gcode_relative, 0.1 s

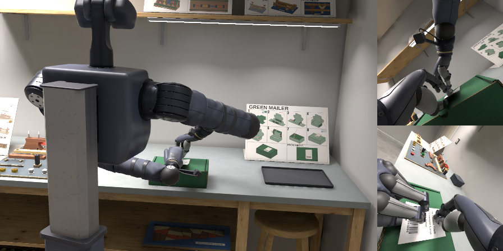R 581 -59 940, 4 14 -99, 24 96 15, 0, tips 16 47 123, 25 50 125, 6 49 124, -10 43 56, -22 42 51. L 506 -80 955, 81 24 -53, -51 -15 -85, 23, tips 15 -25 124, 24 -63 126, 6 -64 125, -10 -41 62, -22 -40 57. Base. Camera -1027 -675 1504, 91 33 -23, 35 -94 3

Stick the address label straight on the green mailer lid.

T2 G91 G1 X-5.7 Y-2.0 Z1.7 A0.0 B0.0 C0.0 S28.6
T2 M100 (thumb) -0.2 1.4 0.0
T2 M100 (index) 0.0 -1.7 0.0
T2 M100 (ring) 0.1 0.0 1.5
T2 M100 (little) -0.3 0.2 1.2
